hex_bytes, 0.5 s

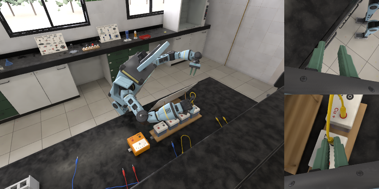R 331 823 796, 28 79 54, 88 1 -48, 10. L 528 830 1359, -28 84 -46, -84 2 55, 26. Base. Camera 956, -2 63 78, 100 3 0

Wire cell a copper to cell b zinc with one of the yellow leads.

7CB801831800800800FCC800800800800800800C3B800800800
